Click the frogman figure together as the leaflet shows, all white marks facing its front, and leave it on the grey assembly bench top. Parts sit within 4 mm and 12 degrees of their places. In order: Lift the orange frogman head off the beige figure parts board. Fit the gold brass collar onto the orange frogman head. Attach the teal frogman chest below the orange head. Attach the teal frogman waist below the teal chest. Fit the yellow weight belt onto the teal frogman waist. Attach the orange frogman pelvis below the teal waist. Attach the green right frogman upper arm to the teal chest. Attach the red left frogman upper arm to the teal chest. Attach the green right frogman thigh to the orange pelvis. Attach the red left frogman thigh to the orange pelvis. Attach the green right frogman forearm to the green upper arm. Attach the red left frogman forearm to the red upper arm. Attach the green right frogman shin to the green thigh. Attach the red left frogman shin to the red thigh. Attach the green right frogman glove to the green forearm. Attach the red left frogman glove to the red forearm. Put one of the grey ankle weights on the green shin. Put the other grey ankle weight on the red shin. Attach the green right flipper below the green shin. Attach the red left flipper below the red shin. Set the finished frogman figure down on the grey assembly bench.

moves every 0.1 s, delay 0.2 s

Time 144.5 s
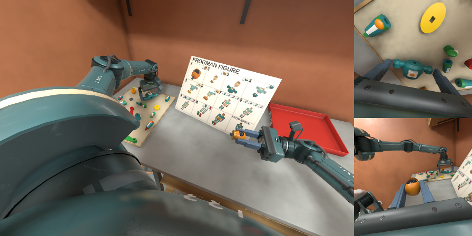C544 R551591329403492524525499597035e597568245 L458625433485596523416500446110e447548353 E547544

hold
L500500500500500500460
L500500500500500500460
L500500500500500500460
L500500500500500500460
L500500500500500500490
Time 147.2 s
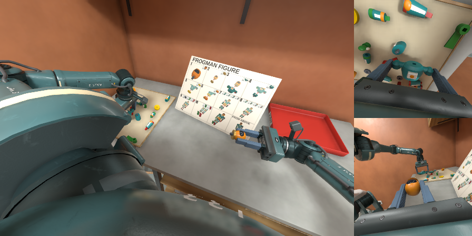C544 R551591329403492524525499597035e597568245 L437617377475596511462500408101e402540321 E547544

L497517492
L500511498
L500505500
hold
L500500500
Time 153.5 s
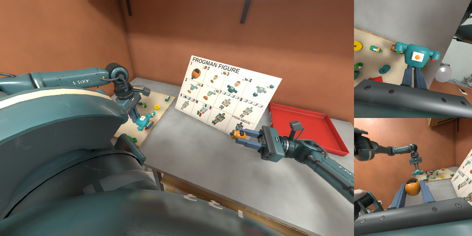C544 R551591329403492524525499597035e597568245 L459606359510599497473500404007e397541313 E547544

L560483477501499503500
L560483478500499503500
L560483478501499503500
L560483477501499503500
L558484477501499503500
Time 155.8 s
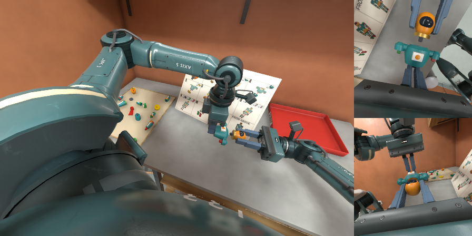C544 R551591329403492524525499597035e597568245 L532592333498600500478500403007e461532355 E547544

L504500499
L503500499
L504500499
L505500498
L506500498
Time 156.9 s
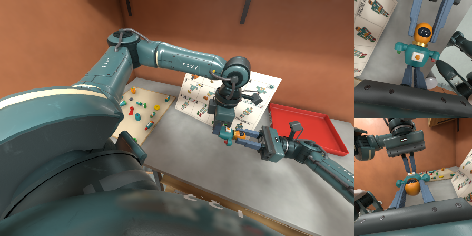C544 R551591329403492524525499597035e597568245 L535592332498600500478500402007e466532356 E547544

R484498504500500500500 L513500497499500496500
R480497504 L513499496499500495500
R478496504 L514499496
L513499496499501494500
hold
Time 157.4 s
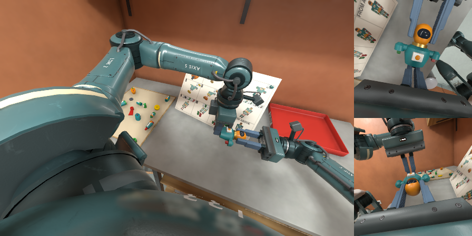C544 R551592329404493526526500597035e597568245 L537592333497600501479500402007e467532356 E547544

R484496501 L509497497499501495500
R489497500 L506497498500501497500
R493498499 L502497499500500498500
R497499498500498501500 L498498500500500499500
R499499498 L497498501
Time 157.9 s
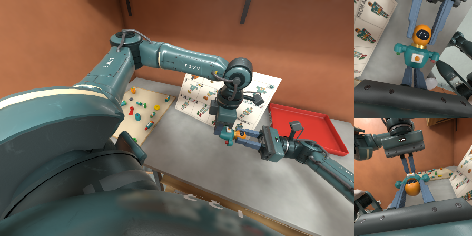C544 R551591329404493526526500596035e597568245 L537592332498600501478500402007e467532356 E547544

L497499502
hold
R502501498
hold
hold
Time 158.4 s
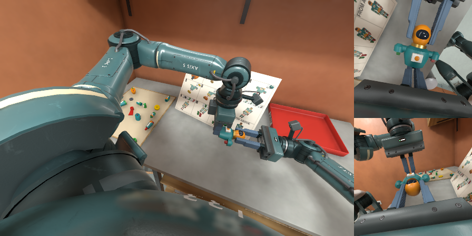C544 R550591329404493525526500597035e597568245 L536592332498600501478500402007e466532356 E547544

R502500498500499500540
R502500498500499500540
R502500499500499500540
R500500500500499500540
R499500500500500500540
R499500500500500500540
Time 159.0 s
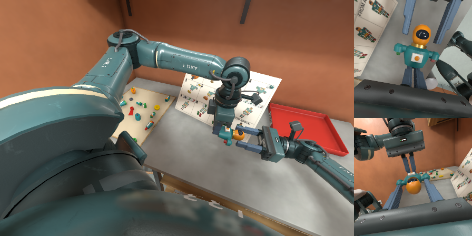C544 R551591329403493525525500597058e597568245 L536592333498600501478500402007e466532356 E547544

R501500500500500501534
hold
R500500500500500500500
hold
hold
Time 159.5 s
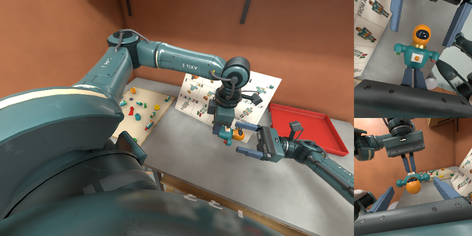C544 R551591329403492525525500597107e597568245 L536592333498600501478500402007e466532356 E547544

hold
R498499500
R496499500500499500500
R492499502500498499500
R487500503500497498500
R484500503500496498500
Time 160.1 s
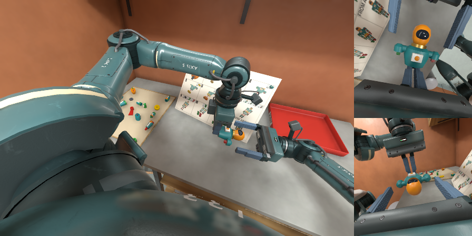C544 R550591329403492524524500597110e597568245 L536592333498600501478500402007e466532356 E547544

R485500503499497499500
R488499503499498499500
R492499502
R496500501
hold
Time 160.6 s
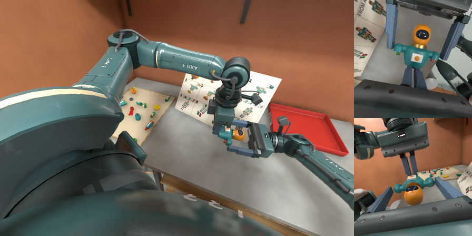C544 R543591331402495519519500598110e593567249 L536592333498600501478500402007e466532356 E547544

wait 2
R500500500500500500460
R500500500500500500460
R500500500500500500460
R500500499500500500460
R500500499500500500490
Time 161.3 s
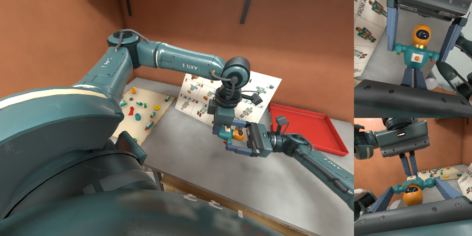C544 R542591331402495519519500598102e593567249 L536592332498600501478500402007e466532356 E547544

R500500499500500500490
R500500499500500500490
hold
hold
hold
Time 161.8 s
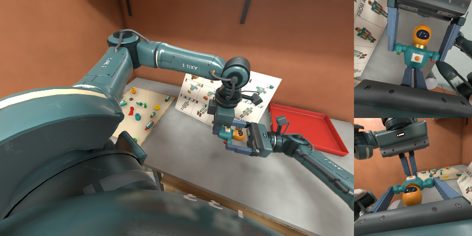C544 R542591331402495519519500598101e593567249 L536592332498600501478500402007e466532356 E547544

hold
L500500501500500500517
hold
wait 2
L499498500
L497496500
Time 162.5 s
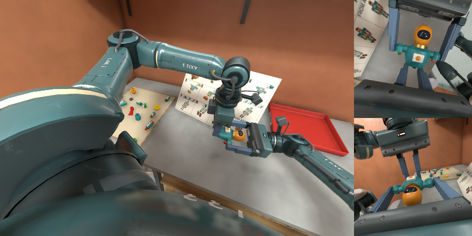C544 R542591330402495519519500598101e593567249 L536592333498600501478500403024e466532356 E547544

L493491502500499500500
L487486504500497500500
L478487509498491499500
L468494517496483499500
L460502524494474499500
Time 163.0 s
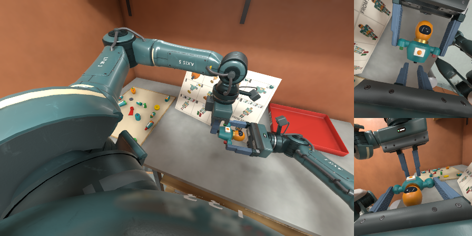C544 R542591330402495519519500598101e593567249 L533589333498600501479500402024e462531355 E547544

L455509529493467499500
L452512531491464500500
L450513533490462501500
L451513533490462502500
L452513533490463503500
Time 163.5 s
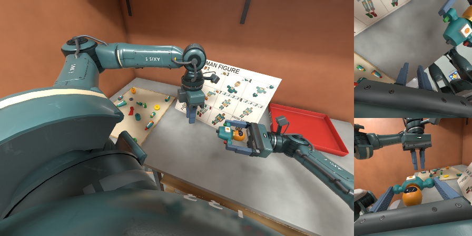C544 R542591331402495519519500598101e593567249 L514589344502600491522491403024e435536349 E547544

L452512532490464504500
L451512532489464506500
L451512533488464507500
L451513533488465508500
L451513533488465509500
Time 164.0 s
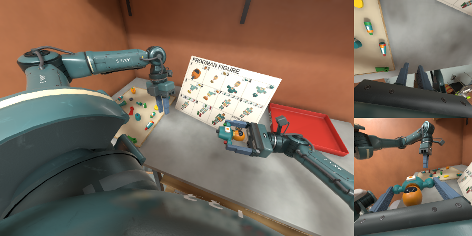C544 R542591331402495519519500598101e593567249 L487596362510596476578477442024e416539337 E547544

L452512533487466510500
L454512532487467510500
L457514531487469511500
L465517525490476510500
Re500499500 L478521515494486506500e519503514
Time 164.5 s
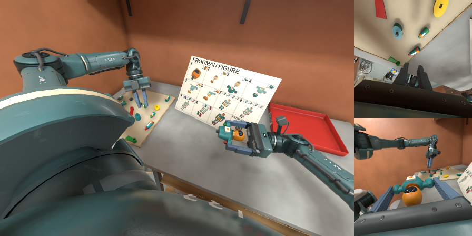C544 R542591331402495519519500598101e593567249 L461602379517590461599485508024e416540337 E547544

L489520508497493503500
L497514504
L499509500
L501503500
hold
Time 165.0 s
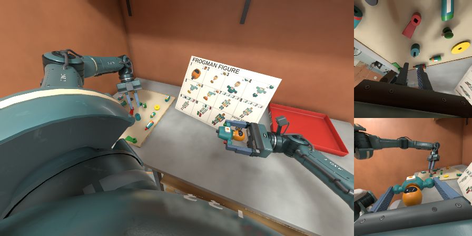C544 R542591331402495519519500598101e593567249 L447612388520586454592500540024e424541343 E547544

hold
L500500500
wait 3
L500503500
L500507499
L500512499
L499515500
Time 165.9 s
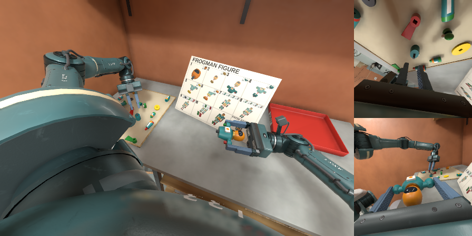C544 R542591331402495519519500598101e593567249 L447614388520587454592500539024e425542344 E547544

L499517500
L500516500
L500512500
L500507500
L500503500
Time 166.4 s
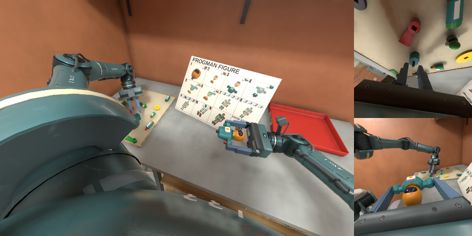C544 R542591331402495519519500598101e593567249 L447621388520587454592500539024e427544345 E547544

L500501500
hold
hold
L500500500500500500476
hold
hold
